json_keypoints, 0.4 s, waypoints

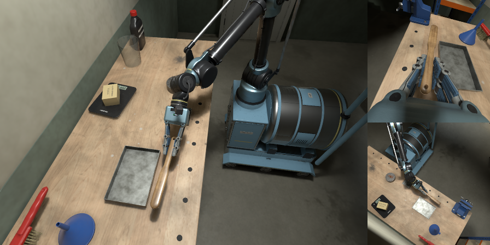R 649 684 91, 5 83 -55, 100 -6 0, 20. Camera 528 1043 735, 11 -60 -79, -99 -16 -2
{"arm": {"points": [642.6, 583.9, 156.8, 628.5, 685.0, 90.6, 668.7, 682.6, 90.6]}}

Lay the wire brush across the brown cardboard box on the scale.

{"arm": {"points": [648.5, 572.4, 185.8, 647.6, 673.6, 120.6, 667.5, 671.8, 120.6]}}
